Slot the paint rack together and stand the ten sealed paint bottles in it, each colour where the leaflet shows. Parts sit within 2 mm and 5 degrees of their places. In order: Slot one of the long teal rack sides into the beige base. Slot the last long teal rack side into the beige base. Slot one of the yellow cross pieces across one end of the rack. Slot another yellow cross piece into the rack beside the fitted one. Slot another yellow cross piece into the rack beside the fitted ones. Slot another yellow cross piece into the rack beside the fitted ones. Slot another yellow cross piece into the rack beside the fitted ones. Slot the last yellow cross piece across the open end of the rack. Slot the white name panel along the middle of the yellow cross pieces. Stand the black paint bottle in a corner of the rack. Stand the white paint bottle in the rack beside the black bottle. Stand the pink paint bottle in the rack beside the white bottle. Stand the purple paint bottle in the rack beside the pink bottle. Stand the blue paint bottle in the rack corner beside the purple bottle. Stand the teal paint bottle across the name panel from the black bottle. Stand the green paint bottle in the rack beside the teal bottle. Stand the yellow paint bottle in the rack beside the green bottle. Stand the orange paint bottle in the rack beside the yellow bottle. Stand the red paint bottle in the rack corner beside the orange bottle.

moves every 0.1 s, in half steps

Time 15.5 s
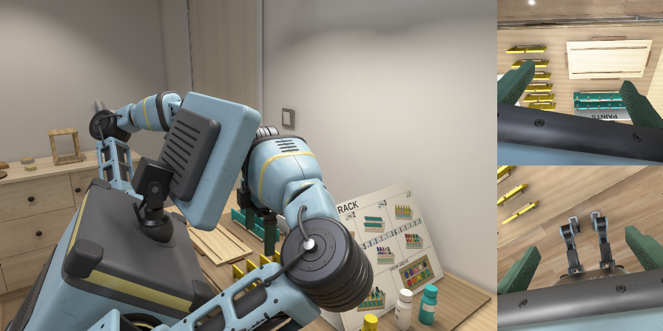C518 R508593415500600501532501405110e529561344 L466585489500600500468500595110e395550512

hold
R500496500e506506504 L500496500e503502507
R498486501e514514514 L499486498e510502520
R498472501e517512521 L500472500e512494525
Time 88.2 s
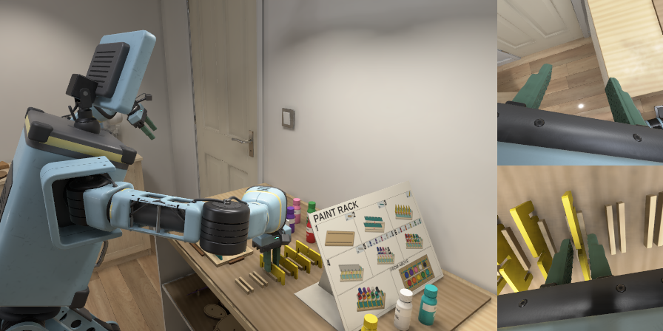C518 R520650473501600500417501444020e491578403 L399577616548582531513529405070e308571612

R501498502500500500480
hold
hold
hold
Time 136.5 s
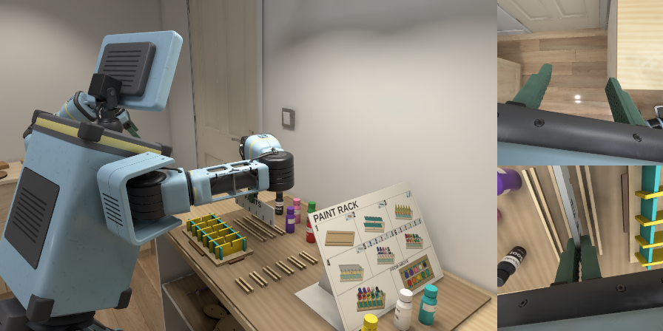C518 R504626544501600502417502445005e522571468 L382577612538582543538529412070e295570583

R415480443e508480476
R415482443e504480483
R415482443
R419486448
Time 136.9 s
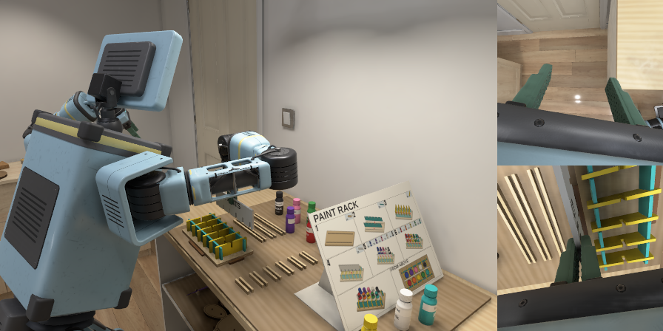C518 R486622531501600502417501445005e523568463 L382577612538582543538529412070e295570583

R430494452
R442506461
R459514473
R475522486
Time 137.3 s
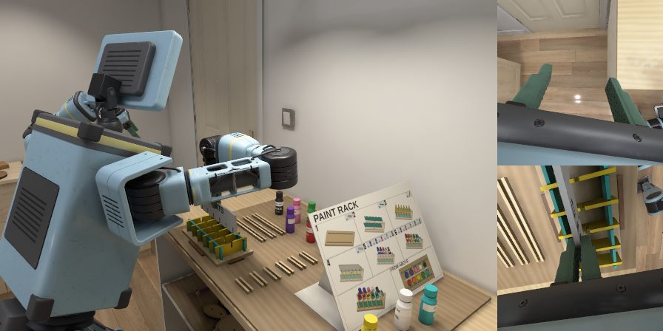C518 R473623523501600501417501445005e523568464 L382577612538582543538529412070e295570583

R490526495
R497522499
hold
hold
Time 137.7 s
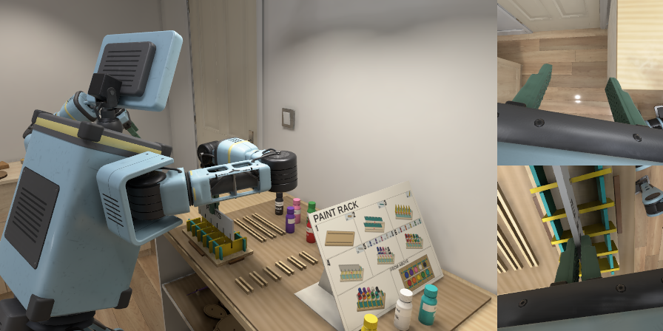C518 R472627522500600501417501445005e523570464 L382577612538582543538529412070e295570583

hold
R500502500
R502506499
R502510499498502501500
R500510500
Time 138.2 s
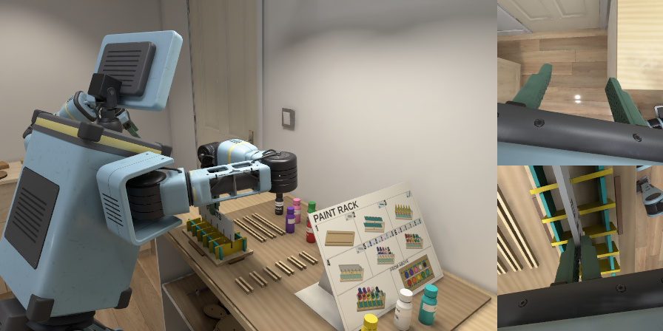C518 R472628522500600501416500445005e523571464 L382577612538582543538529412070e295570583

R498510501500500500500
R500510500
R500512500
R500512500
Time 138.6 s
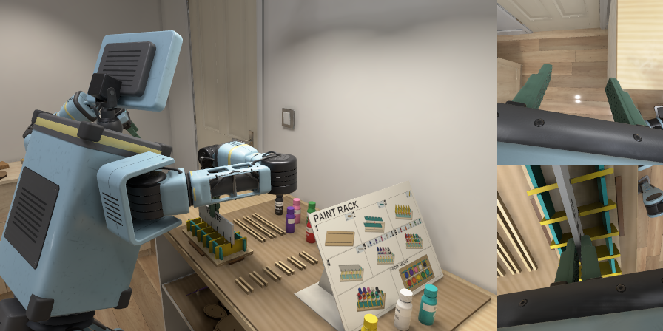C518 R472630522500600501416500445005e523572464 L382577612538582543538529412070e295570583

R500512500
R500510500
R500510500
R500510500
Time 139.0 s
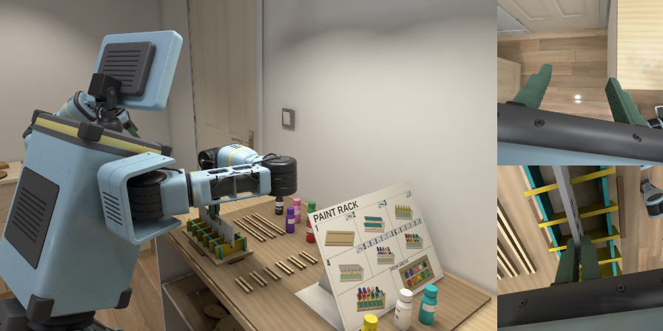C518 R472633522500600501416500445005e523574464 L382577612538582543538529412070e295570583

R500512500e499500503
R500512500
R500510500
R500510500
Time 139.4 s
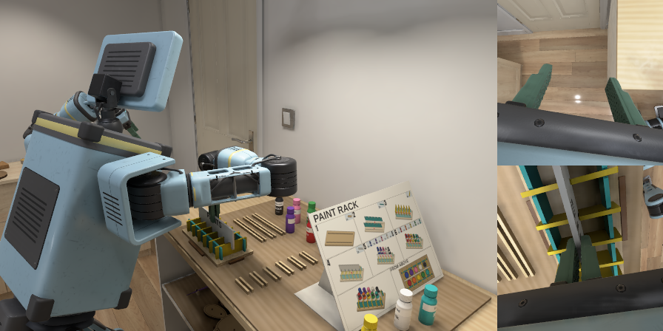C518 R472635522500600501416500445005e523574465 L382577612538582543538529412070e295571583

R500512500
R500512500
R500512500
R500510500
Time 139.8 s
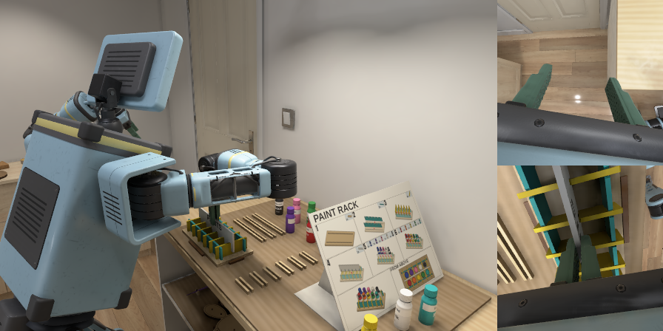C518 R472638522500600501416500445005e523576465 L382577612538582543538529412070e295571583

R500510500
R500512500
R500512500
R500510500
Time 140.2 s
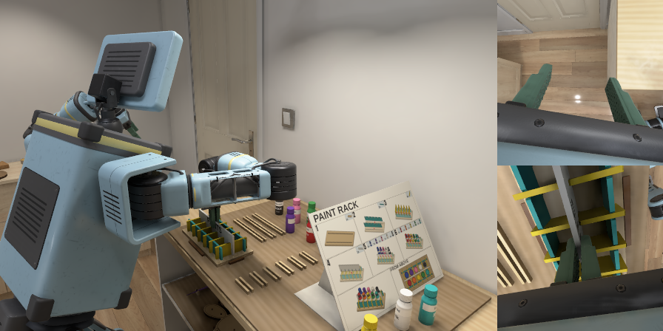C518 R472640522500600501416500445005e523577465 L382577612538582543538529412070e295571583

R499508498
hold
hold
R500500500
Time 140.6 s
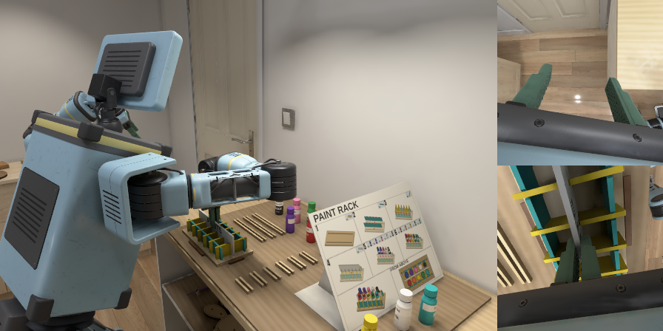C518 R472640523500600501416501445005e523577465 L382577612538582543538529412070e295571583

hold
hold
hold
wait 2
R499500498500500500515
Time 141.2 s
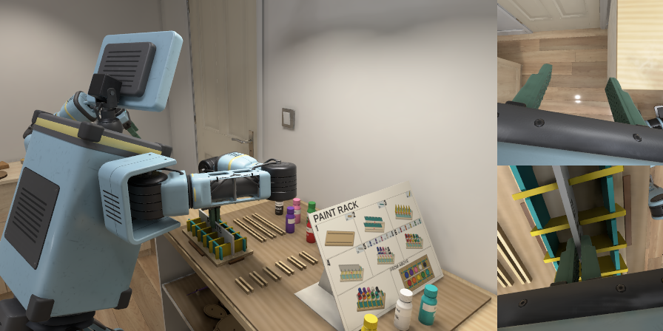C518 R472640523500600501416500445005e523577465 L382577612538582543538529412070e295571583

hold
hold
hold
R500492500
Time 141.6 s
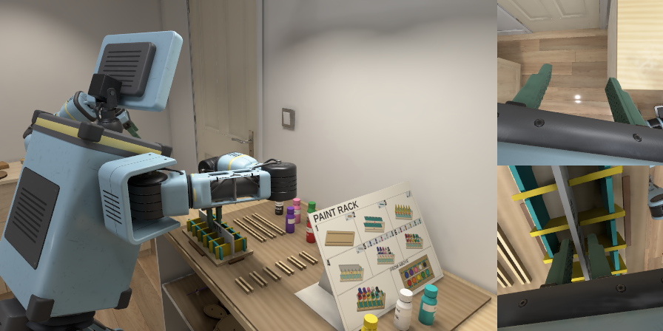C518 R472640522500600501416500445020e523577465 L382577612538582543538529412070e295571583

R501480502
R501468504
R504462505
R513462510498498501500
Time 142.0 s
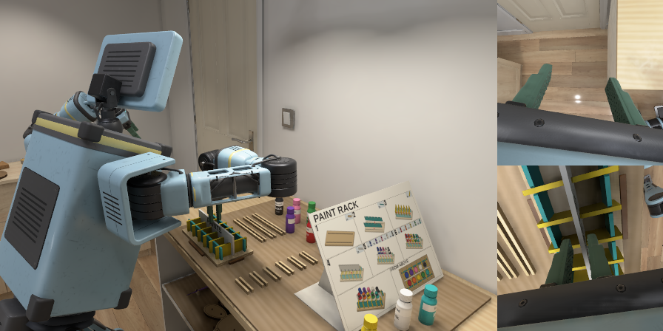C518 R472633523500600501416500445020e523574465 L382577612538582543538529412070e295571583

R525468520497494499500
R534478532497486497526
R541486538494478496500
R544490541493472494500
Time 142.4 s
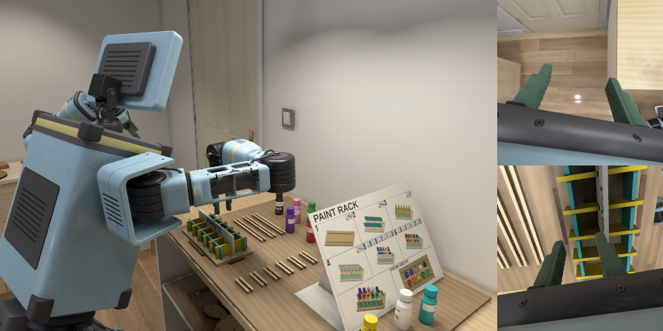C518 R479629529502600498422500437040e523572467 L382577612538582543538529412070e295571583

R546492540493468494500
R548494539493466492500
R548496541493466492500
R546498542494466491500e487488527
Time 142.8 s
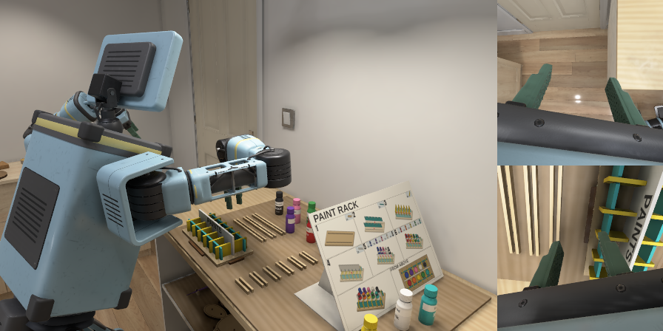C518 R490628539509599493442500418046e520570472 L382577612538582543538529412070e295571584

R548498541496464491500e486484525
R549496543496464491500e486490525
R547496544496466491500
R546498542496466489500
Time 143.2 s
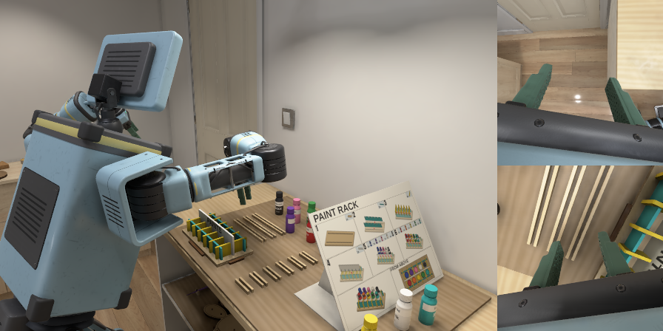C518 R499627547516598493463500407046e517568478 L382577612538582543538529412070e295571583

R547494544497466488500
R549496543498464490500
R547498544498466490500
R547496544500466489500
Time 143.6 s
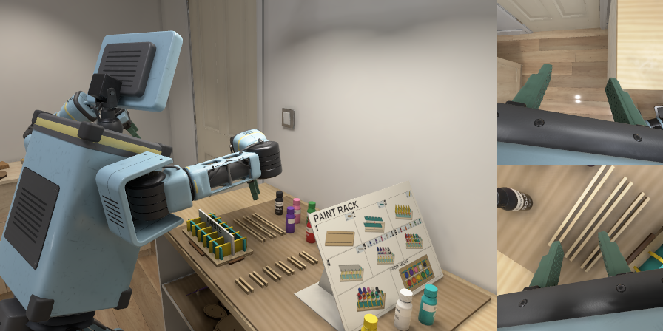C518 R511626557526596497491500400046e514568483 L382577612538582543538529412070e295571584

R548496546500464489500
R547496544500466489500
R545498545502466489500
R546496546505466490500
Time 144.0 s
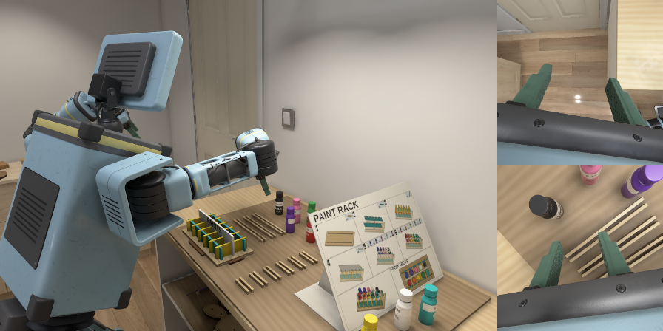C518 R521625567534594506517500401046e511568487 L382577612538582543538529412070e295571584

R546496546503466490500
R545496545503468490500
R543498545503472492500
R539496539504482494500
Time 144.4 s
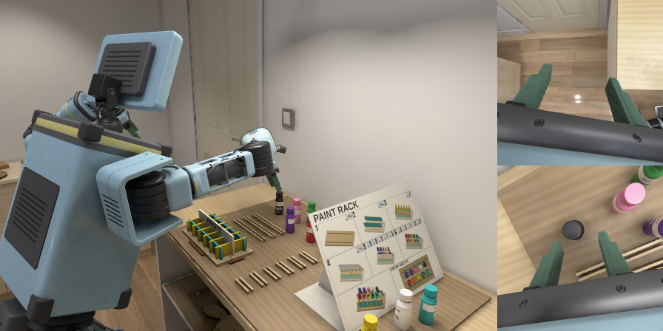C518 R531625576537592515537500407046e509569491 L382577612538582543538529412070e295571584

R529496530503490497500
R518498519
hold
hold
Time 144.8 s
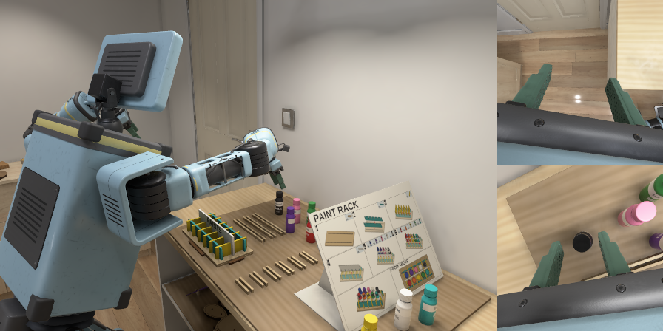C518 R534624580538591517540500408046e506570494 L382577612538582543538529412070e295571583

hold
R501514502
R501528502
R501540502
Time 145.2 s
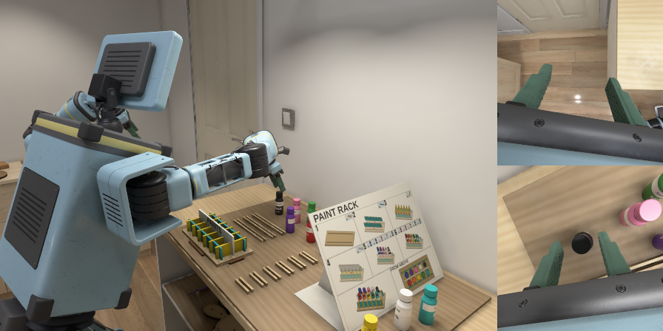C518 R534628580538591517540500408046e506572494 L382577612538582543538529412070e295571583

R501542502501500502500
R500538500
R500526500
hold
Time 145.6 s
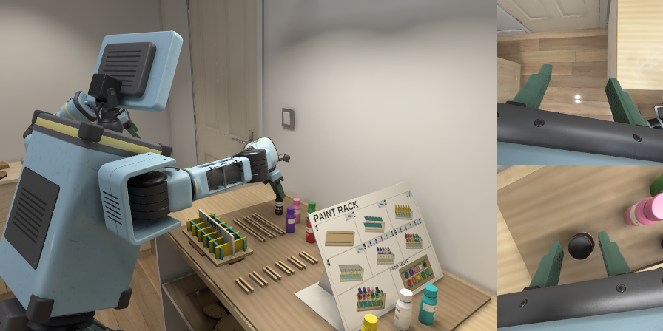C518 R535635580537591517540501408046e505576494 L382577612538582543538529412070e295571583

R500504500
hold
R500500500500500500460
R500500500500500500460
R500500500500500500460
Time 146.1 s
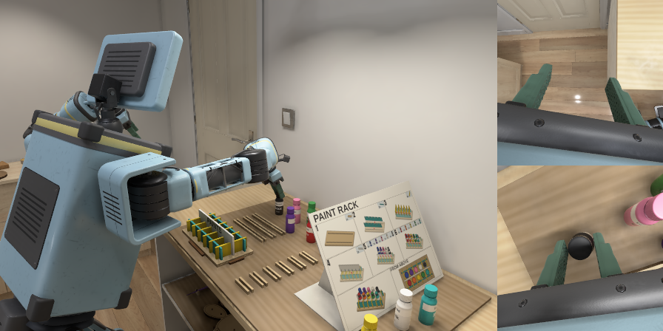C518 R535635580537591517540501408027e505576494 L382577612538582543538529412070e295571583

hold
hold
hold
R500492500
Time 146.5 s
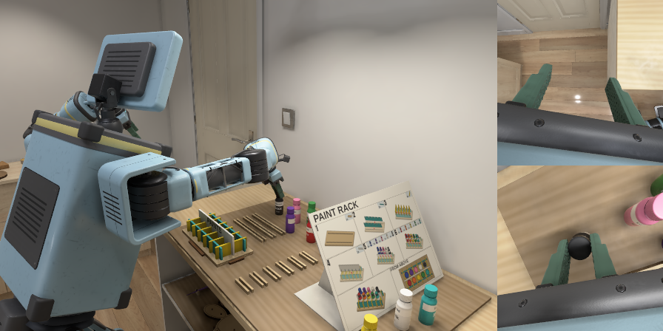C518 R535635580537591517540501408027e505576494 L382577612538582543538529412070e295571583

R500478500
R497464497
R494456490
R487456477500506500500
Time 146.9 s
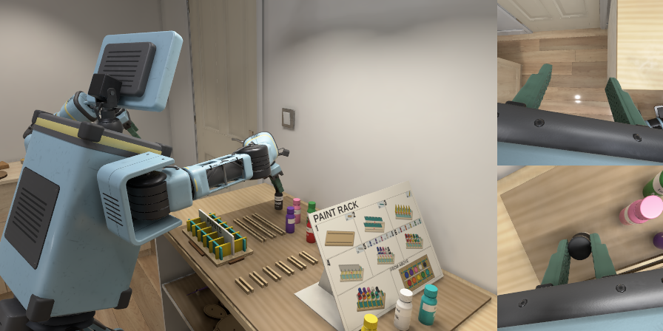C518 R534628578537591517539501408027e507572493 L382577612538582543538529412070e295571583

R478462461500512500500
R473470453500518500500
R471476447498526501500
R469478443498532501500
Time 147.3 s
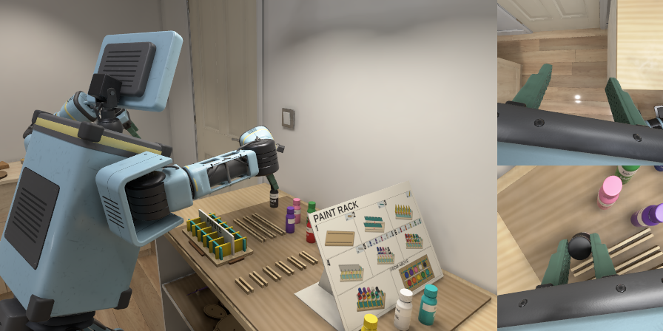C518 R528621568539591511524501403027e512567486 L382577612538582543538529412070e295571583

R468480441498536501500
R465482438500538500500
R463484439500538500500e510480481
R465482438498540501500e508480482
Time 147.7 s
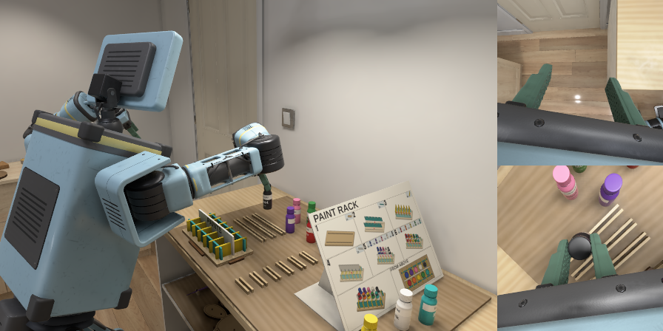C518 R520617555541591500497501400027e515563481 L382577612538582543538529412070e295571583

R465482438498538501500e508484482
R464482437500538500500e509484479
R463484439500538500500e507482480
R463482439498540501500e502470484
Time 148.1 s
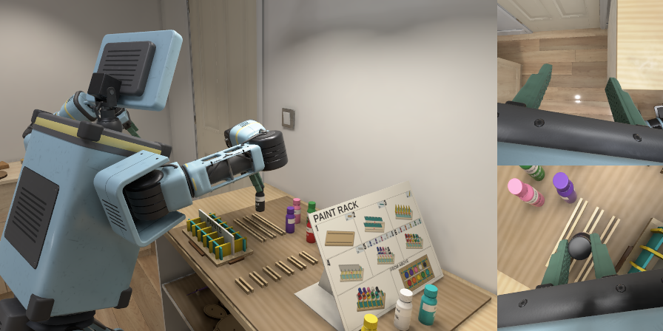C518 R512614542539591489469501405027e517559476 L382577612538582543538529412070e295570583

R463482439498540501500e497454482 Le501504504
R463482439498538501500e496454480
R463480439500538500500e496454478
R461484438500538500500e497458475
